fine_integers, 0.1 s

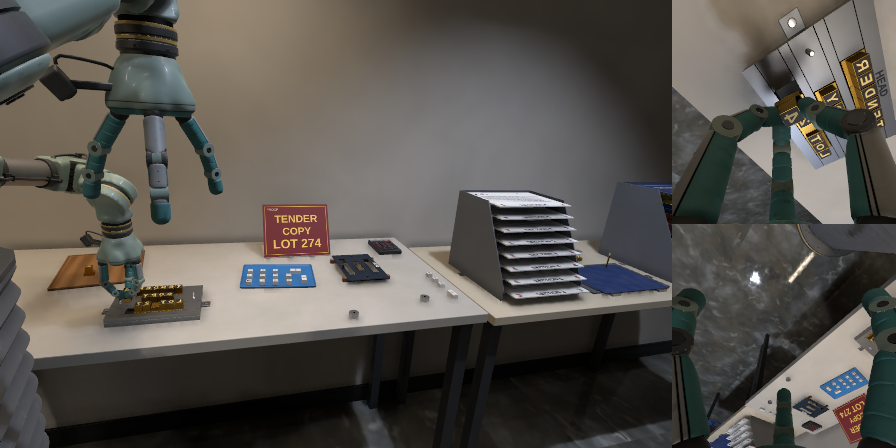R 421 -166 411, 0 0 -100, 0 100 0, 142, tips 0 -82 147, 71 41 147, -71 41 147. L 342 283 79, 2 9 -100, 18 98 10, 11, tips 0 22 148, 6 -6 145, -6 -6 146. Base. Camera 415 -653 519, 42 86 -29, 90 -43 6
42053,-16595,41093,6,-31393,5,14210,0,-8181,14668,7068,4080,14675,-7069,4079,14675,34216,28303,7918,2781,31133,1506,1051,0,2244,14843,630,-625,14549,-574,-622,14555,0,0,0

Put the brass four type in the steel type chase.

42064,-16606,41091,8,-31403,-8,14210,0,-8180,14669,7067,4080,14675,-7068,4079,14675,34213,28292,7575,2786,31139,1518,0,0,-512,13380,-578,973,13450,523,1072,13469,-2,2,0
